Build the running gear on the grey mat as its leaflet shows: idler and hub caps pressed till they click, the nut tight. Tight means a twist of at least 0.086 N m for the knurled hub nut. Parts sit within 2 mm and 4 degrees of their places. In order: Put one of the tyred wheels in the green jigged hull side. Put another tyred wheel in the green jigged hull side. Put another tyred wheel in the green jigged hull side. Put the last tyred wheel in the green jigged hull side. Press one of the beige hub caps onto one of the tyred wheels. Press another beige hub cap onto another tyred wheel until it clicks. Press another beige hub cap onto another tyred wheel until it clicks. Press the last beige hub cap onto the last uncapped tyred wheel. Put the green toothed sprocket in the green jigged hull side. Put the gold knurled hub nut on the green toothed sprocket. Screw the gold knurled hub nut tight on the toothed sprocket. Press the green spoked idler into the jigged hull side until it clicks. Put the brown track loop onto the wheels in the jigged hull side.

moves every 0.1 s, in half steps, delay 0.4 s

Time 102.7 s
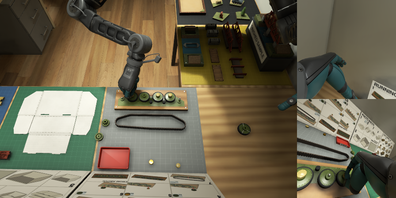C559 R473675364498600495448494415000t516540606i519550607m506545563r489543556e419632449 L579593293447563442436515575096t515512623i521394624m504394625r487393622e629622401

R498480500
R498482500t503511494
hold
hold
hold
hold
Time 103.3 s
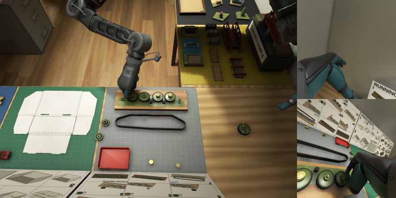C559 R473672364497600495448494415000t516540606i519550607m506545563r489543556e418631448 L579593293447563442436515575096t515512623i521394624m504394625r487393622e629622401

Rt502505497i501497497m500500502r500499502
Rt501495500i499508500m500499504r501499505
Rt501488502i498516501m500497508r500499507
Rt501488500i498515501m500499509r500500507
Rt500491500r500499505
Rr500499503
hold
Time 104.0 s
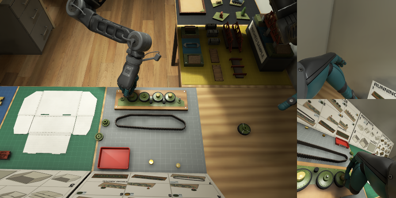C559 R473672364497600495448494415000t517538605i519554607m507544566r490542559e418631448 L579593293447563442436515575096t515512623i521394624m504394625r487393622e629622401

hold
R500498500
R502496498i500501500
R508482488500502498500
R515472474498504496500
R532482447494508494500
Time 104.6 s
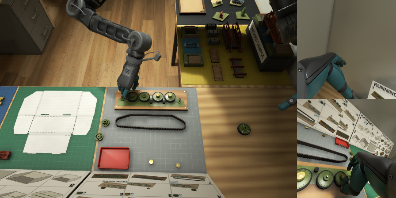C559 R473672364497600495448494415013t517527606i518567608m506544574r490540566e418631448 L579593293447563442436515575096t515512623i521394624m504394625r487393622e629622401

R546504427494510492500
R555514414492512492500e570532436
R555516412490512492500e572524438
R555516412490512490500e572518442
R555516414492512490500
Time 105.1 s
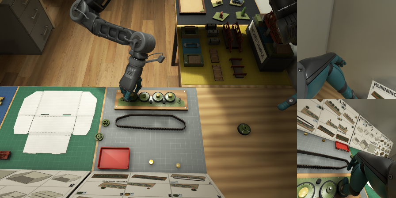C559 R478669356501600493444494417014t517527606i518568608m506544574r490540566e423633443 L578593293447563442436515575096t515512623i521394624m504394625r487393622e629622401

R555514412490514490500
R553514412490514490500
R553516414490512492500
R553516414490512492500
R553516412490512490500e583478450
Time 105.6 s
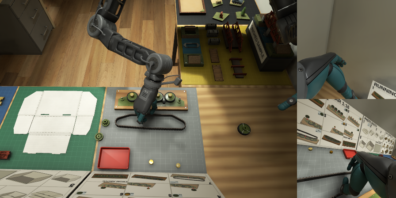C559 R493673333508599486435494424014t517527606i518568608m506544574r490540566e442640427 L579593293448563442436515575096t515512623i521394624m504394625r487393622e629622401

R553516412490512490500
R549516414490512492500
R548518421490512492500
R536516437492508494500
R523512457496506496500e557454476
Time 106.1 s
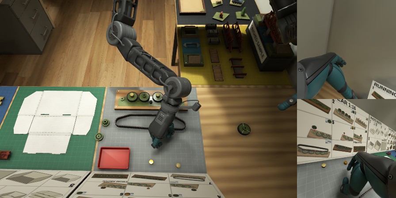C559 R508677309514596477426495433014t517527606i518568608m506544574r490540566e464638413 L579593293448563442436515575096t515512623i521394624m504394625r487393622e629622401

R509506480
R500500492498502498500
hold
hold
hold
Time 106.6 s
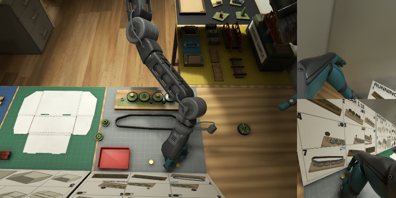C559 R518681293517594471421496439014t517527606i518568608m506544574r490540566e487626403 L579593293448563442436515575096t515512623i521394624m504394625r487393622e629622401

R502510500498508502500t500501500
R504520498498516502500t500503499i500497499e540474493
R506524496498512500500t500502500i500497500e548468489
R500520492t500503499i500496499e544472493
R500520494t500499501i500500501e544476495
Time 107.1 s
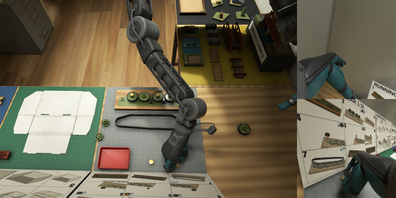C559 R518682292517594470420496440014t517527606i518568608m506544574r490540566e488625403 L579593293447563442436515575096t515512623i521394624m504394625r487393622e629622401

R502514496t500503499i500497499m500500499r500500499e544476495
R500504496t500499501i500501501m500500501r500500501e528484497
Ri500501500r500500501e510494498
Re502500498
Re502502498
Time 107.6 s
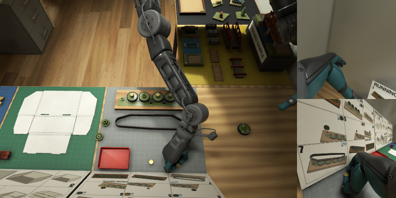C559 R519688291515594468416495446010t517529606i518565608m507544574r490540566e499618401 L579593293447563442436515575096t515512623i521394624m504394625r487393622e629622401

Re502502498
Re500502498
Re500502498
Re500498496
Re502500498
